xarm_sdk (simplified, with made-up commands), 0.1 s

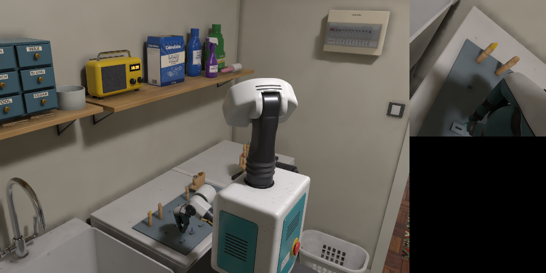R 428 -284 915, 1 0 -100, 99 -11 1, 0, tips 15 38 124, 17 49 125, 7 43 70, -10 40 62, -21 40 56. Base. Camera -276 630 1761, 52 -78 -35, -83 -56 3
arm.set_servo_cartesian([427.8, -284.1, 915.2, 179.7, 0.0, 83.6])
arm.set_gripper_position(0)
arm.move_thumb(14.7, 38.1, 124.3)
arm.move_index(17.0, 49.2, 124.8)
arm.move_middle(6.7, 43.5, 70.1)
arm.move_ring(-9.8, 40.3, 62.5)
arm.move_little(-20.8, 39.5, 55.7)
base.move(0.0, 0.0, 0.0)

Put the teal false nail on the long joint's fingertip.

arm.set_servo_cartesian([453.6, -294.6, 955.0, 179.8, -0.1, 83.1])
arm.move_thumb(16.0, 50.0, 120.8)
arm.move_index(18.1, 42.4, 122.0)
arm.move_middle(6.7, 43.4, 67.1)
arm.move_ring(-9.8, 40.3, 60.3)
arm.move_little(-20.8, 39.5, 53.8)
base.move(0.1, 0.3, 0.0)
